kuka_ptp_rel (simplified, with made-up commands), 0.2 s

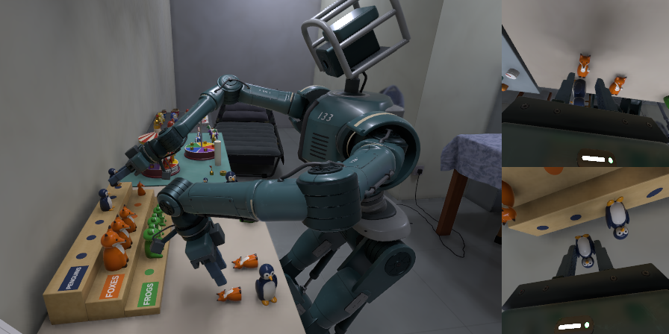R joints 104 15 -125 74 -132 42 -86, 713 -91 153, 83 2 -56, 1 100 5, 32. L joints 98 50 -111 92 -71 92 35, 414 279 76, -39 1 -92, -7 -100 2, 39. Torso joints 321. Base. Camera 443 837 558, -15 -91 -38, -99 15 3

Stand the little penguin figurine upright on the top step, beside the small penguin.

R: PTP_REL {A1 -1.67, A2 -1.03, A3 -0.89, A4 -2.70, A5 -2.60, A6 -1.12, A7 -0.31}
R: GRIP(24.5)
L: PTP_REL {A1 -1.15, A2 0.48, A3 -1.22, A4 -0.21, A5 -0.24, A6 -1.41, A7 1.00}
SET_torso({t1 1.0})
